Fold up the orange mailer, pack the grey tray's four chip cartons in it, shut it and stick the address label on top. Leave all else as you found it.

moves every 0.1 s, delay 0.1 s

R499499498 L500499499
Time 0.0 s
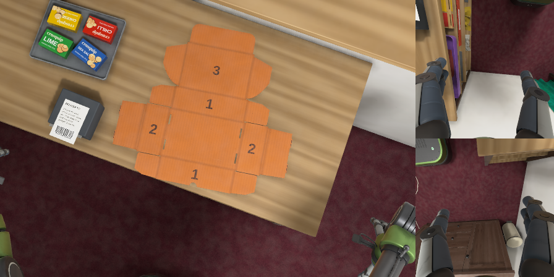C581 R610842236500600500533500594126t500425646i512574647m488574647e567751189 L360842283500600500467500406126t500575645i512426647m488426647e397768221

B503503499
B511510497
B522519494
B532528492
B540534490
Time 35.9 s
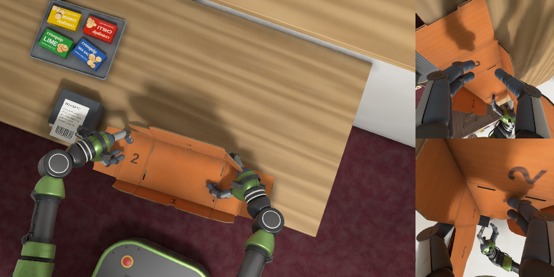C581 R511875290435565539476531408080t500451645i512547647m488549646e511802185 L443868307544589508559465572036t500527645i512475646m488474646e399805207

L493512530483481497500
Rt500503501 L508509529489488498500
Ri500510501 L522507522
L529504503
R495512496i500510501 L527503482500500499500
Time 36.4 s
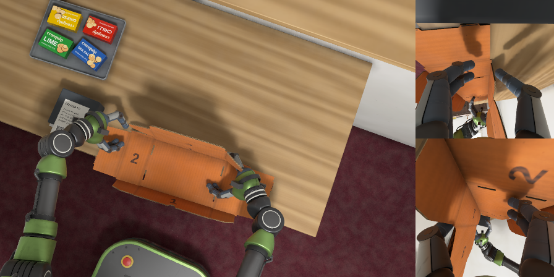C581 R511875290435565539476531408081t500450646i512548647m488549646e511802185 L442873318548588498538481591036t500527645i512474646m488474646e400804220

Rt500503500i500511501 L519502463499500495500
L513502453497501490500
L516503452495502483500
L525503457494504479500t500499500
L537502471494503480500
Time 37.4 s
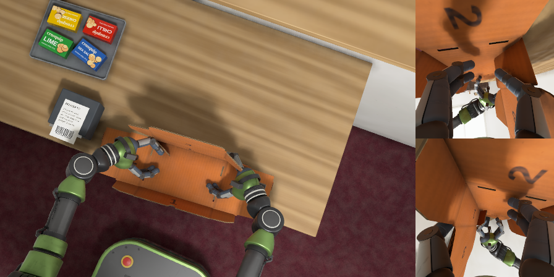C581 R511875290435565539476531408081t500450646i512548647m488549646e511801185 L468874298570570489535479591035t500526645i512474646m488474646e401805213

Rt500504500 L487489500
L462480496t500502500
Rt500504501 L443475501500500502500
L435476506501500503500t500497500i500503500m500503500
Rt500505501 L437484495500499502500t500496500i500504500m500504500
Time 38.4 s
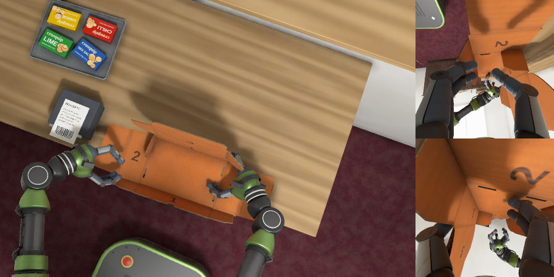C581 R512875290435564540475531408081t500450645i512548646m488549646e511802185 L438865289569571490534480592022t500519644i512480646m488479646e400804196

Ri500515500 L479526453498500499500t500506502
L500535468
L523532486m500499500
L538520500
Ri500516500 L544505512
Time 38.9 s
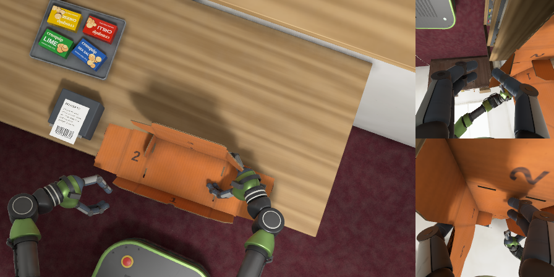C581 R512875290435564540475531408081t500450646i512548646m488549646e511802185 L431875270571570489533481593025t500522645i512479647m488479647e404802185

L544494517t500497500i500503500m500503500
Rt500504500 L542491517t500495499i500505499m500505499
Ri500517500 L542492512t500487495i500512496m500511496
L542495506499500500500t500479491i500518493m500517494
L541497501
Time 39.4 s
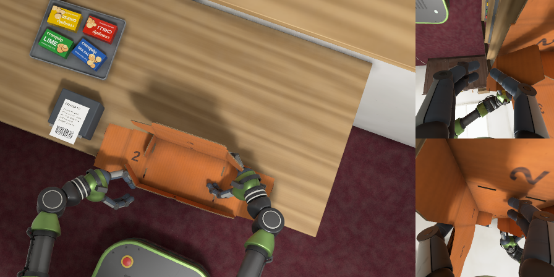C581 R512875290435564540475531408081t500450646i512548646m488549646e511802185 L449875275570570489533482592013t500515643i512485646m488484645e397803188

L541499498497500500500t500513506i500492503m500493503
L543502496495501501500t500521510
Ri500519499 L536503498t500525510
Rt500509501i500520499 L523503500t500524507i500494502m500494502
Rt500511501i500521499 L497501503501504502500t500522502i500493501m500493501
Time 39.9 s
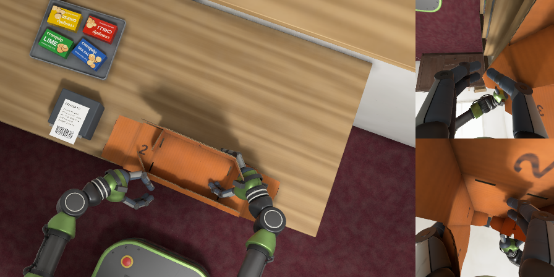C581 R512875291435564540475531408085t500445645i512546647m488549646e512801186 L463874275572569489530485594015t500516646i512484646m488484646e394803190

Rt500512501 L474500504503503501500t500514500i500496500m500496500
Rt500513501i500522498 L460498506504502500500t500517498i500491500m500491500
Rt500508501i500512499m500499500 L454498504
Rt500508501i500499500m500496500 L452496502t500508498
Rt500511501i500494500m500492500 L454496500t500501498
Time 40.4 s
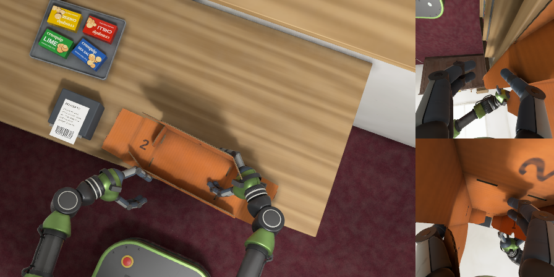C581 R512875291435565540474531408085t500446645i512547647m488549646e511801185 L455873276571570489532481593048t500540647i512475647m488475647e396803188

Rt500514501i500493500m500492500 L466497499t500493499
Rt500512501i500495501m500496500 Lt500489500
Rt500510501i500497501m500501500 Lt500490500
Rt500508501i500499501m500503500 Lt500493500
Rt500507501i500500501m500504500
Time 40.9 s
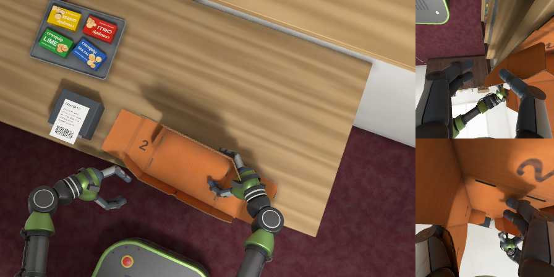C581 R512875291435565540475532408082t500444645i512544646m488541646e511802185 L443872276571570489533481593043t500533645i512472647m488472647e400803186

Rt500507501i500501501m500504500
Rt500506501i500502501 L502493500502503505500t500502500i500497500m500497500
Rm500502500 L506480501506507514500
Ri500503501m500502500 L513471504508509521500i500497500
L520469509509509522500
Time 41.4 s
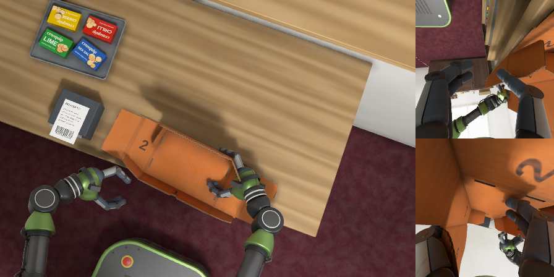C581 R511875291435565540475532408086t500442644i512544645m488546647e511802185 L443870276566574488537482591044t500531645i512471647m488470647e399803185

L528478516507507516500
L537491523504504509500
L537509524
Rt500508501i500502501m500499500 L528526517
L516539508
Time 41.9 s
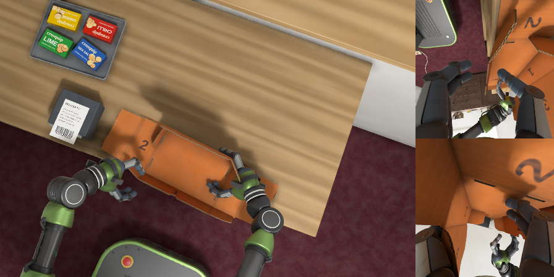C581 R511876291435565540475532408087t500441644i512543645m488547647e511802185 L455864282547588490549483586045t500532645i512469647m488470647e395804192

L507545500
Ri500502502 L502540493
Ri500503502 L497528486
Rt500507502m500501500 L495515482
L495506480
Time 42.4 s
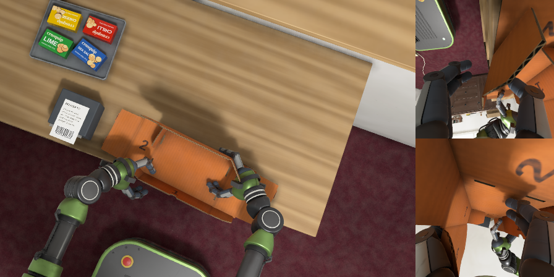C581 R511876291435565540475532408086t500441644i512543645m488546647e511802185 L459879283547587490549483586046t500532645i512469647m488470647e396804197

L496502480
Rt500509501i500502501m500499500 L498501480
Rt500512501i500500501m500497500 L498494486
Rt500513501i500498502m500495500 L497482498t500496500
R497511495t500511501i500498502m500497500 L493467505t500494500
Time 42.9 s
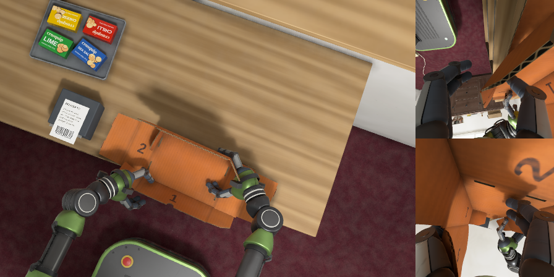C581 R511876291435565539476531408085t500443645i512544645m488546647e511801185 L457880275548587491548483586050t500536646i512469647m488470647e393803191

R497514495t500509501i500500502m500499500 L489454507
R497515495t500508501i500501502m500502500 L481453502499500498500t500494500i500505500m500505500
Rt500507501 L473460497497501495500t500494500
Rt500506501i500502502m500503500 L463477492495502490500t500494500i500505500m500505500
L457495490492503485500t500495500i500505500m500505500
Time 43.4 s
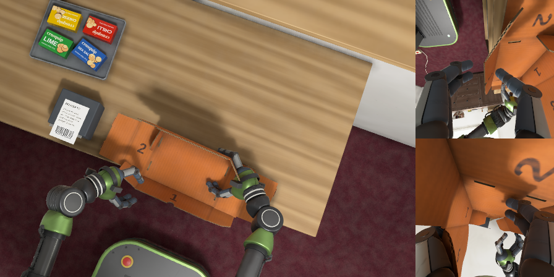C581 R511876291435565539476531408084t500443645i512544644m488545647e512801186 L451864276549586490548483586038t500527646i512472647m488473647e393802185

Rt500506501m500502500 L460515492491503483500i500505500m500505500
Ri500503502 L472533500492503484500t500496499i500503499m500503499
L485536505494502488500t500489497i500508498m500508498
L494526506497501493500t500501500i500502500m500501500
Lt500503501i500500501
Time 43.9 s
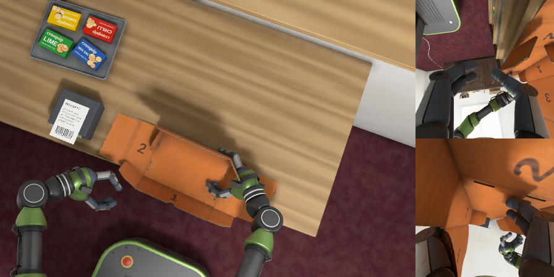C581 R511876291435565539476531408086t500442645i512544644m488547647e512801186 L437869273566572479548481586023t500519645i512479646m488480646e401803190

hold
hold
Rt500507501
hold
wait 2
L502501502
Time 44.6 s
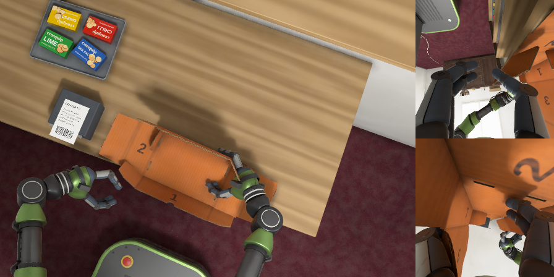C581 R511876291435565539476530408086t500442645i512544644m488547647e512801186 L437872274568570478547481586025t500522646i512479647m488479646e401804192

hold
hold
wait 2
L503510516499498500500
L506517531499497500500
R497514495 L513511539500497500500
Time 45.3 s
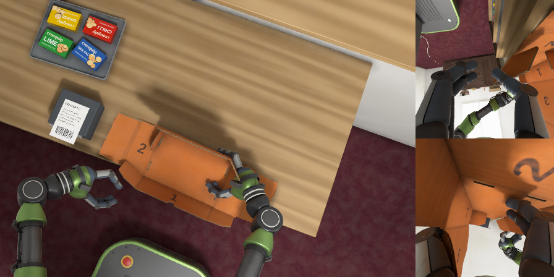C581 R511876291435565539476530408086t500442645i512544644m488547647e512801186 L437873275568570478547481586025t500522646i512479647m488479646e401804193

L520497535500498500500
L529488525
L534487514t500498500i500503500m500503500
L533495500t500494498i500505499m500504499
L529504489t500487495i500511497m500510497
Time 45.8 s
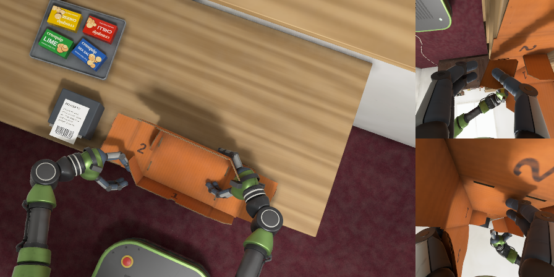C581 R511876291435565539476530408086t500442645i512544644m488547647e511801186 L445873287569570480545481588024t500521645i512480647m488480646e399805204

L531509486499499501500t500482492i500515494m500514495
L535507491497500502500t500505502i500498501m500497501
L541505495494500503500t500506503i500496502m500497502
L541504498490500504500t500505503i500496502m500499501
L537505502487500505500t500497500i500503499
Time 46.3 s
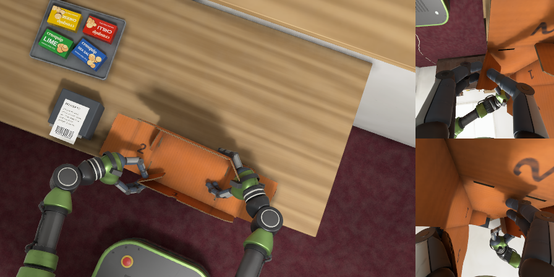C581 R511876291435565539476530408086t500442645i512544644m488547647e512801186 L459874284567571478545485588013t500514643i512486646m488484646e398805203

L530506506485499506500t500498500i500503499m500502500
L520505506488499505500
L508502504495500503500i500502499m500501500
L489498501505500498500i500502500m500501500
L472495499513500494500t500501500i500501500m500499500
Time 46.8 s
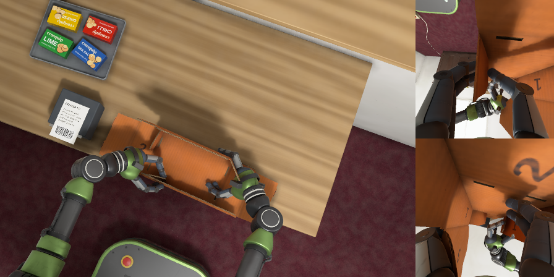C581 R511876291435565539476530408086t500442645i512544644m488547647e511801186 L469876284563570466545503589013t500513644i512483646m488484646e401805212

L457494498515500493500t500502500i500499500m500498500
L451494498513500494500t500504500i500498500m500496500
L449495499509500496500t500504500i500496500m500496500
L452496500506500498500t500512501i500490500m500491500
L466497500t500512501
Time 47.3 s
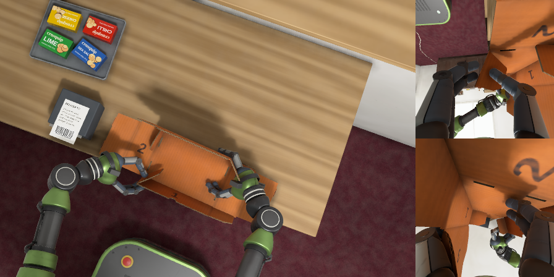C581 R511876291435565539476530408086t500442645i512544644m488547647e512801186 L453873284568570479544484588020t500517644i512482646m488480646e398805201

Lt500508501
Li500497500
Lt500501500
L501501501t500501500
hold
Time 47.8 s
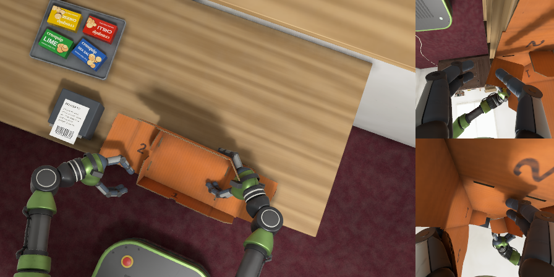C581 R511876291435565539476530408086t500442645i512544644m488547647e512801186 L445872284569570481544481588039t500528645i512473646m488473646e399805199

hold
R497513495 L491496515498501513500t500509500i500491500m500491500
R497512495 L481491529497501526500t500510500i500489500m500489500
R497510495 L478488544497502535500i500491500m500491500
R497509495 L482490550496502536500
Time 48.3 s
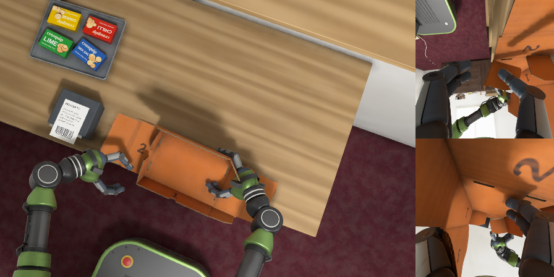C581 R511876291435565539476530408086t500442645i512543644m488547647e511801186 L442872287560577479547488587052t500535645i512466647m488466647e399805202

L495495558496502533500
L506500564496503530500
L514503568496504527500
L517505567497504525500
L515512556498503520500
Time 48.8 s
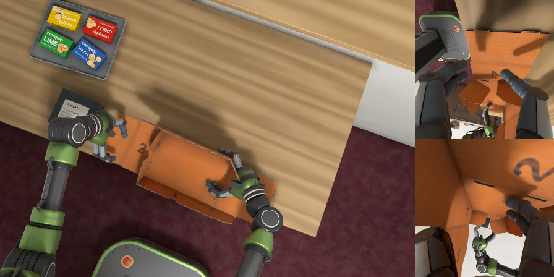C581 R511876291435565539476531408086t500442645i512544644m488547647e511801185 L439871311518594472550516585059t500539645i512462647m488462646e403802228

L513520542499502514500
Rt500506501 L507524523499501508500
L503524508
L497516495
L493508487501499500500
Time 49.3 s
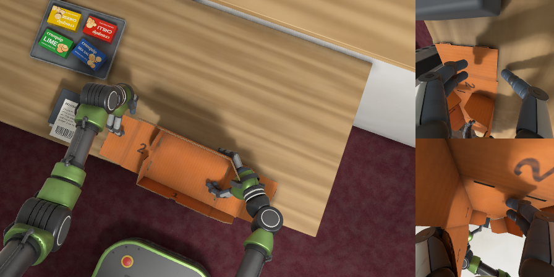C581 R511876291435565539476531408086t500443645i512544644m488547647e511802185 L443878328498595468548529583059t500538645i512462647m488462646e413791253

L489507479500497500500t500503501
L487507476499494500500
L487507476498493501500
L487505476498493501500t500500501
Rt500507501 L488495478498495498500
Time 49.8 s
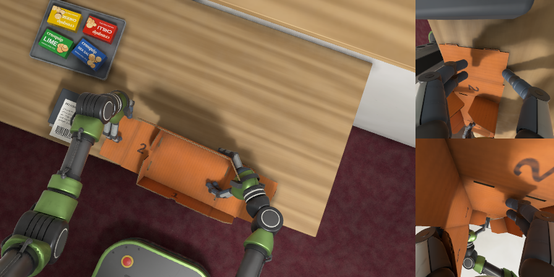C581 R511876291435565539476531408086t500442645i512544644m488547647e511801185 L440878323501596472544525586062t500541645i512462647m488462646e410796244

L487484478500496493500t500496501
R498511495 L480479467506497481500t500494501
R498512495 L470480453512497470500t500493500
R498513495 L460492442515497461500t500497499
R498514495t500504501 L454504442516497458500t500500499
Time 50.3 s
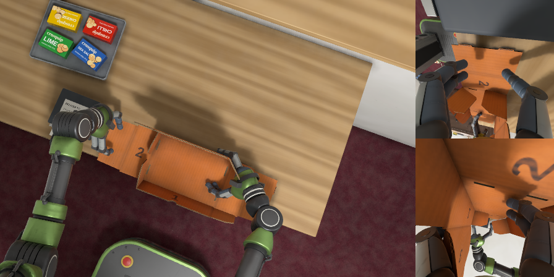C581 R511876291435566538476530408085t500444645i512545644m488547647e511801185 L433873312519596477542513590060t500539646i512462647m488462646e402803225

L451517447515497456500
L452524456515498458500
Rt500507501i500501503m500499500 L466519471512498469500
Rt500510501i500500503m500497500
Ri500499503
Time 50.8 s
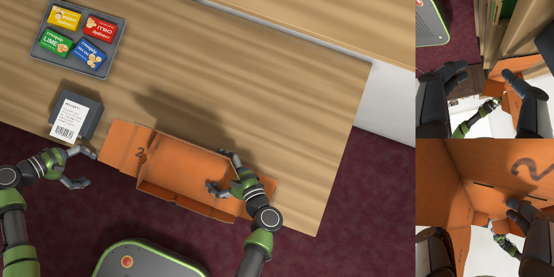C581 R510876290435566538476530408085t500443645i512544644m488547647e512801186 L415878291571571497534471589060t500539645i512462647m488462646e399805207

hold
Rt500507501i500500503m500501500
Ri500501503
Rt500505501i500502503m500502500 L500509502501501500500
Rm500502500 L497526503502503499500
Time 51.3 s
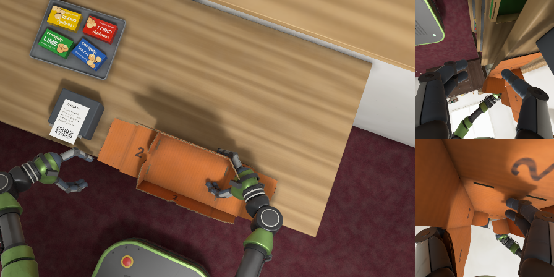C581 R511876290435566538476530408084t500444645i512544644m488545647e512801186 L414878290574567499532467589060t500539645i512462647m488462646e399805207

L499536503504504498500
L506535501504504499500
Rt500508501i500501503m500499500 L515524498
Rt500509501i500500503m500498500 L523510494
L523495494
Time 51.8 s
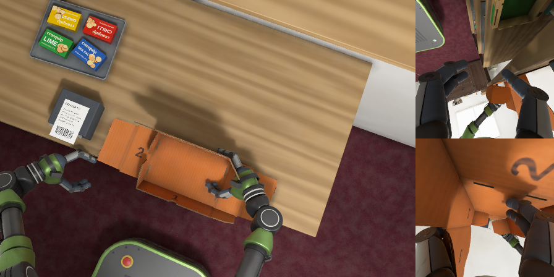C581 R511876290435566538476530408085t500443645i512544644m488547647e511801186 L415890290575566498535462586060t500539645i512462647m488462646e394804216

L517482497500500500500
Rt500507500i500501502m500501500 L512473501
Rt500506500 L509468506500501500500
Rt500505501i500502503 L512464508501503501500
Rt500505501m500501500 L515459506503504500500
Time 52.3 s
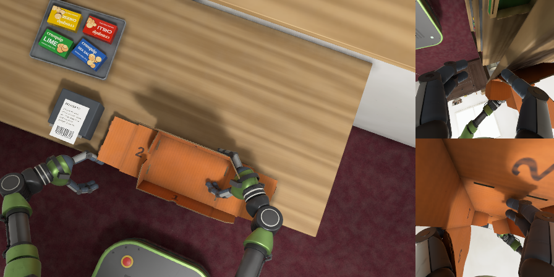C581 R511876291435566538476529408084t500444645i512545644m488546647e512801186 L421883289575566498535462586060t500539645i512462647m488462646e398805208

Rm500501500 L515463503504504500500
L511476500
Rt500507501i500501503
Rt500508501i500500503m500499500 Lt500501501
Rt500509501i500499503
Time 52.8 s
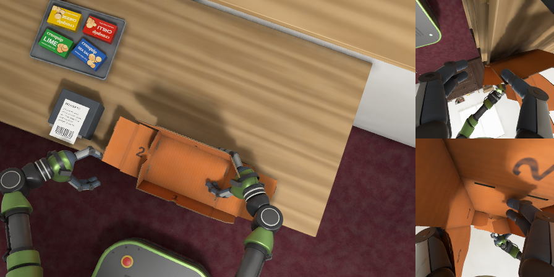C581 R511876291435566538476529407086t500443645i512545644m488546647e512801186 L425871290574567498539459583060t500539645i512462647m488462646e400805203

hold
L504498501501501500500t500501500
Rt500508501 L518486497507505499500
Rt500507501i500500503 L535475491514509498500
Rt500506501m500501500 L550472486521514498500
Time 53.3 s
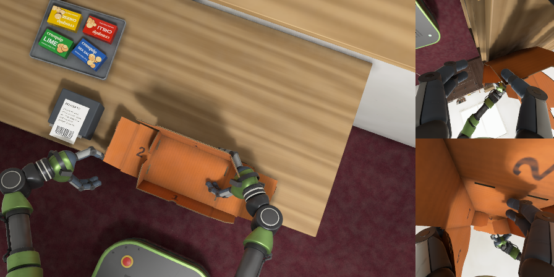C581 R511876291435566537476529407083t500445645i512545644m488546647e512801186 L428868290575566498541456580060t500539646i512462647m488462646e400805202

Ri500502503 L556478484526515497500t500503500i500498500m500498500
L552489484529510495500t500504499
Rt500504501m500501500 L545499484529504492500
L538504484523500493500
Rm500501500 L535506487514501497500t500515502i500501500m500501500
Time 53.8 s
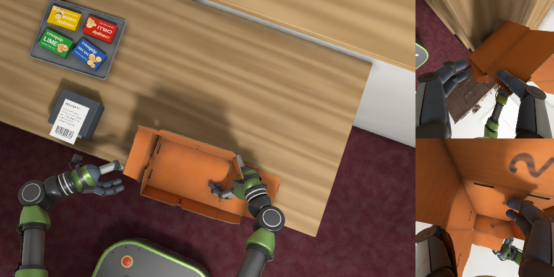C581 R513876290436567538477530407085t500444645i512545642m488546647e512801186 L446861284579559513546427551051t500528643i512461646m488461646e400804192

L532506495506507503500t500519503
L530505504502513507500t500520503
Rt500505500 L527505512501517511500t500521503
R502503503500500500500 L502502503500500500500t500521502
R501503501 L497500498t500522502
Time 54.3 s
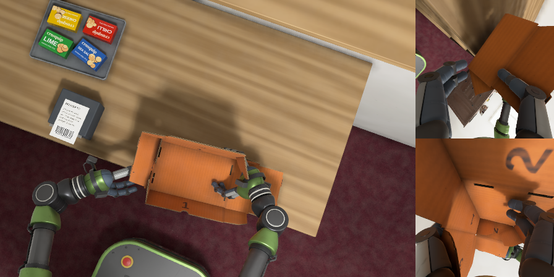C581 R515874291437567539476530408085t500444645i512545640m488547647e513801187 L454863283580559510551424541054t500532645i512461647m488461646e399804193

Rt500505501 L495499496499493498500t500523501
hold
hold
Lt500511499
R495506498504500498500t500501500 Lt500509499
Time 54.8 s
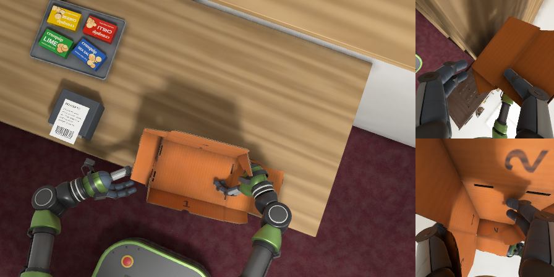C581 R516873292435567536476527407081t500447645i512544644m488547647e513801187 L453863283581557515546423545066t500545647i512461647m488461646e399804190

Lt500508499
Lt500507499
Lt500506499
Lt500505499
Rt500501500i500502502 Lt500505499
R495506498504500497500 L500502500t500505499
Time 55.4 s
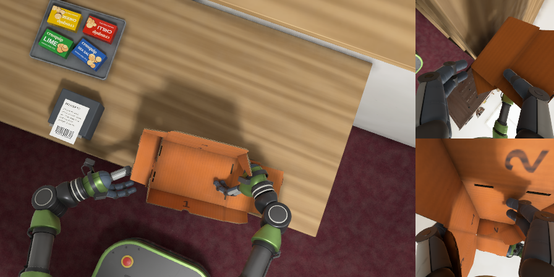C581 R516873292435567536476527407082t500447645i512545645m488547647e513801187 L453863283580557515546423545064t500543646i512461647m488461646e399803190

R495507498503500496500 L499506500500500497500t500505499
R494508499503501495500i500502502 L498509501500500496500t500505500
R494508499503501495500 L497511501500500495500t500505500
R494508499503501495500 L497511501499501496500
R494509499502500495500 L497512501499501496500
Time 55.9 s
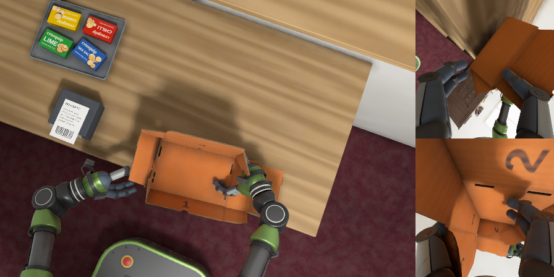C581 R516874292438570536477527407082t500447645i512545644m488547647e512801187 L452865283582554515543422545062t500540645i512461647m488461646e399804193

R495509498502500494500 L498512501499501496500t500505501
R495509498502500494500 L498512501499500496500
R495508498502501495500 L497511501499500496500t500505501
R495508499502501495500 L497510501499500496500
R495508498504499497500 L495507501
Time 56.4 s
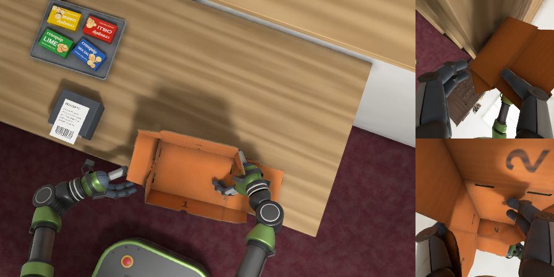C581 R515876292442574535479527406082t500447645i512545644m488547647e511801186 L451870283586550514538420547061t500540645i512461647m488461646e399804198

R496509498506497500500 L491502501500501498500
R497509498508495503500 L487497501t500504500
R498509498509495504500 L484494500
R498510498510494504500 L482492499
R498510498511495504500m500501500 L481490498t500502500
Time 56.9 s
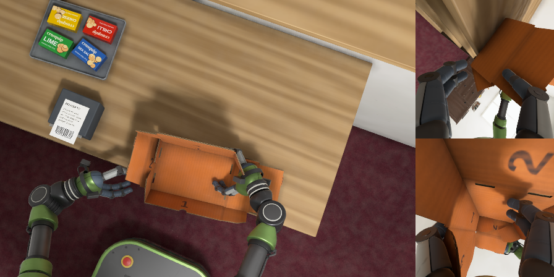C581 R515876292439572534482530406082t500447645i512546644m488547647e513800188 L447871283587547514536419547063t500541646i512461647m488461646e400805201

R498510499510496503500t500501500i500502503m500502500 L485492499
R498510500t500499500i500504503m500504500 Lt500499500
R498511501i500507503m500506500
R498511501t500499500 Lt500498500
R498511501i500507504 Lt500498500
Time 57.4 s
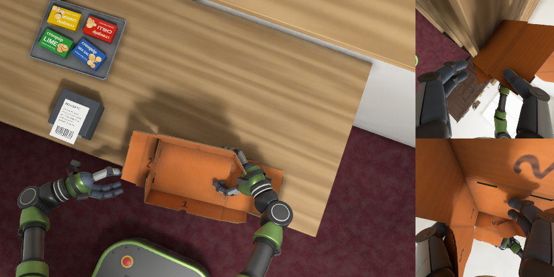C581 R515875292434566535484533407086t500446645i512548643m488551647e516799192 L442868282587547514536419546064t500542646i512461647m488461646e400805199

Ri500508504 Lt500498500
Ri500508504m500501500 Lt500498500
Ri500509504 Lt500498500
hold
Ri500509503
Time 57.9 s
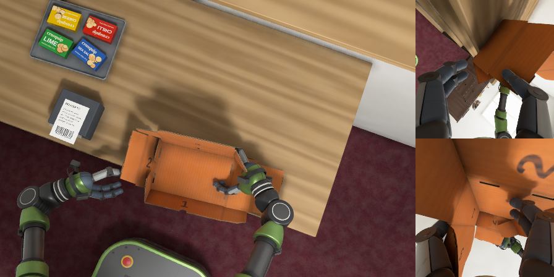C581 R515875293434566535484533407090t500445645i512551645m488554647e516799193 L442868282587547514536419546061t500539646i512461647m488461646e400805199

Ri500510503
hold
Ri500511502 L501501503
Ri500511501
Ri500512501
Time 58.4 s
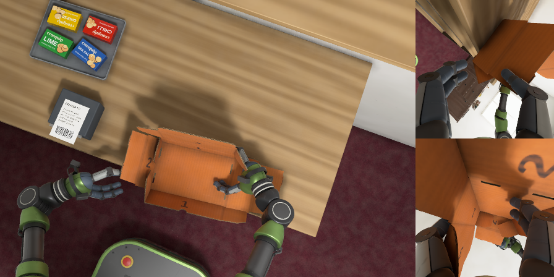C581 R516874293434567535484533407090t500445645i512552647m488554647e516798193 L442868282587547514536419546060t500538646i512461647m488461646e400805200

Ri500512500
Ri500512500 Lt500501499
Ri500513500
hold
Ri500513500 Lt500501500
R495514497
R495513497 L504500500499498501500t500507500i500495500m500495500
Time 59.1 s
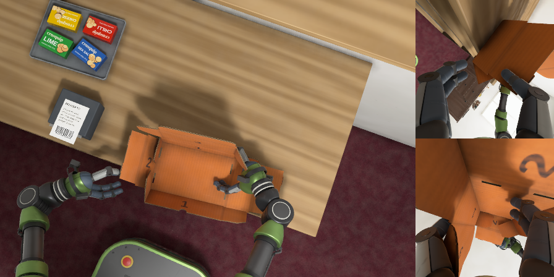C581 R516874293434567535484533407091t500445645i512553647m488554647e516798193 L442868282587547514536419546060t500539645i512461647m488461646e400805200

R495511497i500514499 L511496494500493504500t500508500
L518491487500489507500t500508500
L524487483501488507500t500506501
L523487484501491505500
L516492490
